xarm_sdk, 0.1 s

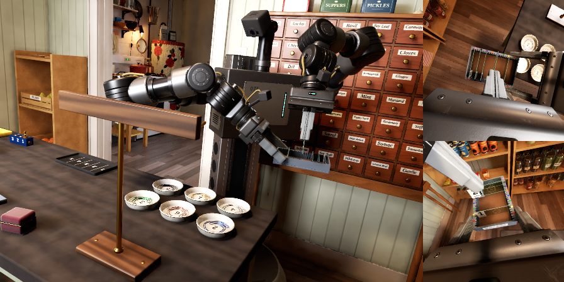R 551 -162 169, 47 67 -58, 82 -58 0, 86. L 565 -112 218, 34 -23 -91, -57 -82 -1, 0. Camera 1209 -581 378, -92 31 -25, 30 95 10
right.set_servo_cartesian([551.0, -162.4, 168.6, 179.7, -54.9, 55.0])
right.set_gripper_position(663)
left.set_servo_cartesian([565.2, -111.8, 218.2, -179.7, -24.5, -35.2])
left.set_gripper_position(1)

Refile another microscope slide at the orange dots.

right.set_servo_cartesian([551.3, -161.9, 168.8, 179.7, -55.0, 55.0])
right.set_gripper_position(588)
left.set_servo_cartesian([570.1, -103.1, 215.9, -179.6, -26.3, -35.2])
left.set_gripper_position(24)
